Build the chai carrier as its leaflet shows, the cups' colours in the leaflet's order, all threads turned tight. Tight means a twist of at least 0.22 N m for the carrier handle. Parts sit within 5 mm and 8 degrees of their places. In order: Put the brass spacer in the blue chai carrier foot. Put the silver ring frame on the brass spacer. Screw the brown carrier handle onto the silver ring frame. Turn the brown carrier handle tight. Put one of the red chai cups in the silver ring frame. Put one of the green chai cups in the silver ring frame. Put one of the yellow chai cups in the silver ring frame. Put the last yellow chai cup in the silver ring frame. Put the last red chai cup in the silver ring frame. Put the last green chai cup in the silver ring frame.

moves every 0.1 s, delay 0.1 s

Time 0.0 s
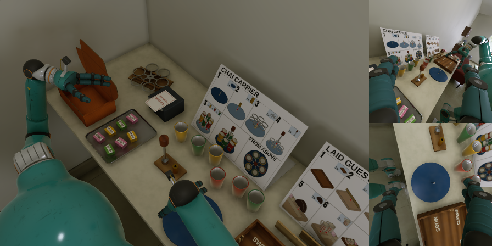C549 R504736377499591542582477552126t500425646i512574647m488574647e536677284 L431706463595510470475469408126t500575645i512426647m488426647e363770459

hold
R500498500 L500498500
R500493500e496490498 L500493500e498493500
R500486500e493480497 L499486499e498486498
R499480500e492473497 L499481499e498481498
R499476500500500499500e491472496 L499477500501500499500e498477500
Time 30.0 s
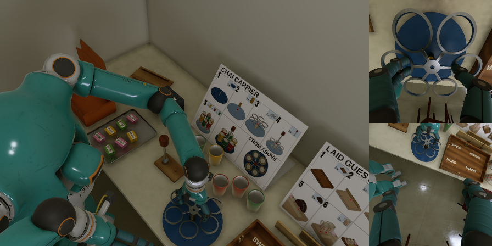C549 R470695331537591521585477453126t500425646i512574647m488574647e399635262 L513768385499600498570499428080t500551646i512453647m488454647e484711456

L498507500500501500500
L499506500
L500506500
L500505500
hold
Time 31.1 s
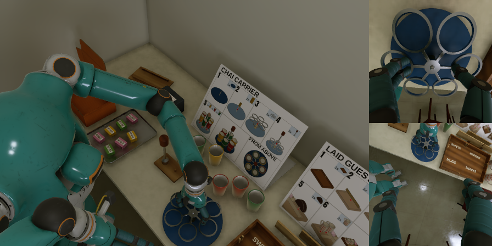C549 R470696331537591521585477453126t500425646i512574647m488574647e399635262 L512774385499600498569499427080t500551646i512453647m488454647e483714456

L500504500
L500504500
hold
hold
hold
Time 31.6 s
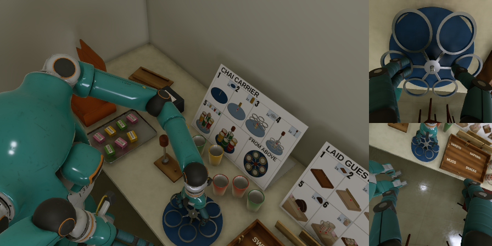C549 R470696331536591521585477453126t500425646i512574647m488574647e399635262 L512775385499600498569499427080t500551646i512453646m488454646e483714456

hold
Lt500491500i500507500m500508500
L500499500t500499500i500500501m500500501
Lt500502500i500498500m500498500
Lt500503500i500497500m500497500
Lt500504500i500497500m500497500
L500499500t500507500i500493500m500492500
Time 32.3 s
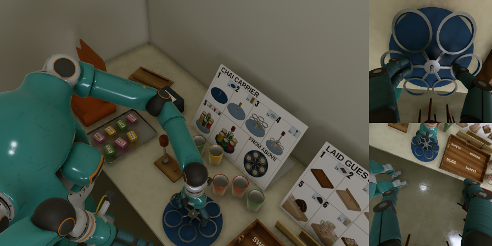C549 R470695331537591521585477453126t500425646i512574647m488574647e399635262 L512775385499600498569499427086t500553646i512450647m488451647e483714456

L500495500t500504500
L500490501t500502500i500496500
L500485503500499499500e500497504
L499480506499498497500t500499500
L497475515497495493500
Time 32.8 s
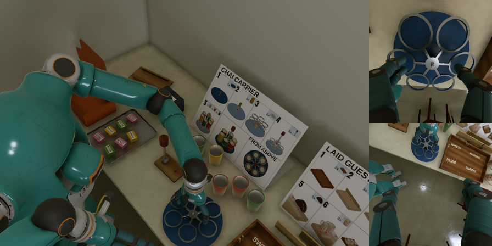C549 R470695331537591521585477453126t500425646i512574647m488574647e399635262 L512770386501600498569498428096t500557646i512444647m488444647e483713457

L496472524496491489500
L496469533494487487500
L495467539492485486500
L496467542493485489500
L497468543494485494500
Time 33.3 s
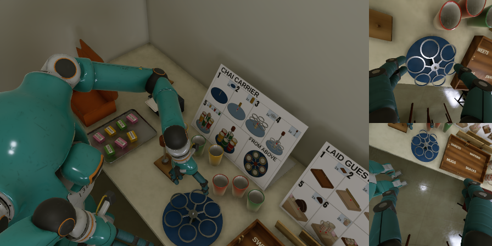C549 R470696331537591522585477453126t500425646i512574647m488574647e399635263 L511753403525596489580473446096t500557646i512444647m488444647e479710478

L495471542495484499500
L492473542496484503500
L484477541499486508500
L476481539501487511500
L470487537502488513500e485477526
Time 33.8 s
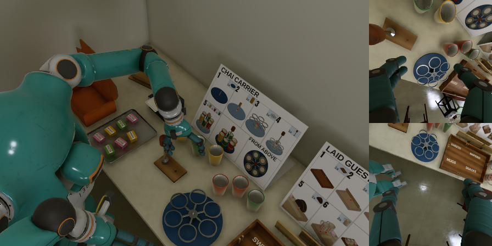C549 R470696331537591521585477453126t500425646i512574647m488574647e399635263 L505738426524597491593474473096t500557646i512444647m488444647e470702499

L467493535504489515500e484476525
L469499531504491514500e484479520
L474503524504493511500e485479518
L482507515503496508500e491486511
L491506508501498504500
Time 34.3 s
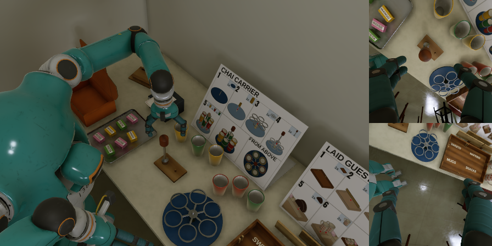C549 R469695331537591521585477453126t500425646i512574647m488574647e399635263 L488737444502600500600498490096t500557646i512444647m488444647e460689513

L497505503
hold
L500500500
hold
L500501500t500496500i500503500m500503500
L500505500t500488500i500511500m500511500
L500512500501500501500i500511500m500511500
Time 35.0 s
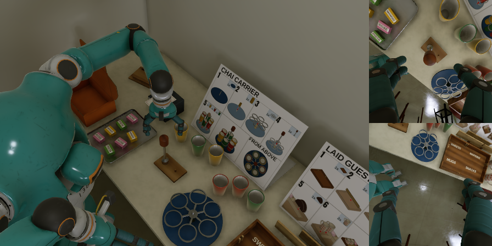C549 R470695331537591521585477453126t500425646i512574647m488574647e399635263 L487738444500600500600499491095t500556646i512444647m488444647e459689514

L501520500i500511500m500511500
L501525500t500495500i500511500m500511500
L500521500i500512500m500512500
L500514500t500495500i500512500m500512500
L500507500t500493500i500505500m500505500
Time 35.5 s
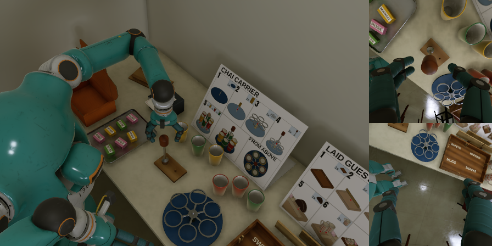C549 R470696331537591521585477453126t500425646i512574647m488574647e399635263 L487748444499600500600501491066t500544646i512461647m488461647e458694513

Lt500489500i500505500m500505500
Lt500498499m500503499
Lt500494499i500508499m500509499
Lt500495500i500506500m500505500
Lt500495500i500505500m500504500
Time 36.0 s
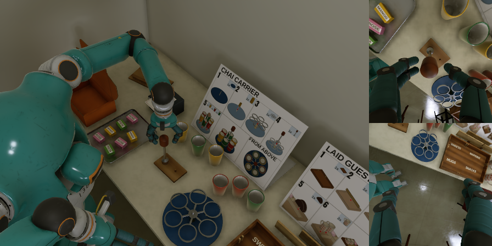C549 R470695331537591521585477453126t500425646i512574647m488574647e399635263 L487750444500600500600500491047t500535645i512471647m488471646e458695513

Lt500496500i500505500m500504500
Lt500495500i500505500m500505500
Li500505500
Lt500496500i500505500m500504500
Lt500496500i500505500m500505500
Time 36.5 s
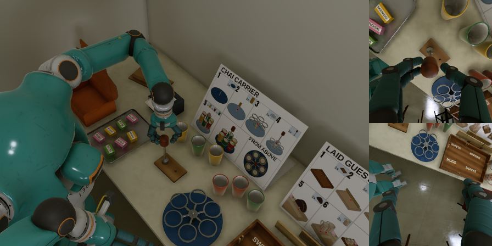C549 R470696331537591521585477453126t500425646i512574647m488574647e399635263 L487750444500600500600500491034t500528645i512478647m488477646e458695513

Lt500496500i500505500
Lt500496500i500505500m500505500
Lt500496499i500503499m500503499
Lt500487495i500510496m500510496
Lt500477491i500517493m500516494
L500499500t500475489i500519492m500519492
L500496499t500475490i500519492
L500491499m500519493
